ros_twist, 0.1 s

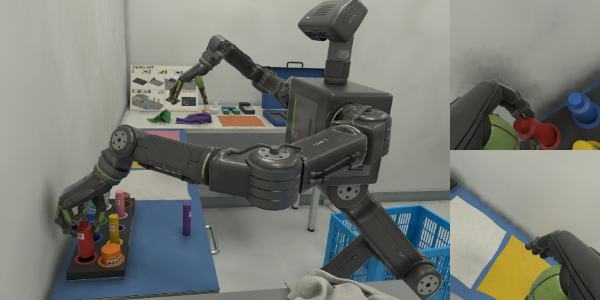R 384 -379 1059, 0 0 -100, 100 0 0, 96, tips 15 -12 123, 21 106 124, 4 106 125, -13 107 122, -28 104 102. L 652 207 898, 1 0 -100, -100 0 -1, 25, tips 15 -25 124, 24 -65 125, 6 -64 126, -10 -43 56, -22 -42 51. Base. Camera 491 934 1321, -17 -93 -32, -98 17 5

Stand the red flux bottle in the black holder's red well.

right_twist: {linear: {x: 0.000, y: 0.000, z: 0.000}, angular: {x: 0.00, y: 0.00, z: 0.00}}
right_gripper: {position: 0.096}
right_thumb: {thumb_x: 0.000, thumb_y: 0.000, thumb_z: 0.000}
right_index: {index_x: 0.000, index_y: 0.000, index_z: 0.000}
right_middle: {middle_x: 0.000, middle_y: 0.000, middle_z: 0.000}
right_ring: {ring_x: 0.000, ring_y: 0.000, ring_z: 0.000}
right_little: {little_x: 0.000, little_y: 0.000, little_z: 0.000}
left_twist: {linear: {x: 0.005, y: 0.002, z: -0.023}, angular: {x: 0.00, y: 0.00, z: 0.00}}
left_gripper: {position: 0.010}
left_thumb: {thumb_x: 0.000, thumb_y: 0.000, thumb_z: 0.000}
left_index: {index_x: 0.000, index_y: 0.000, index_z: 0.000}
left_middle: {middle_x: 0.000, middle_y: 0.000, middle_z: 0.000}
left_ring: {ring_x: 0.000, ring_y: 0.000, ring_z: 0.000}
left_little: {little_x: 0.000, little_y: 0.000, little_z: 0.000}
cmd_vel: {linear: {x: 0.000, y: 0.000}, angular: {z: 0.00}}
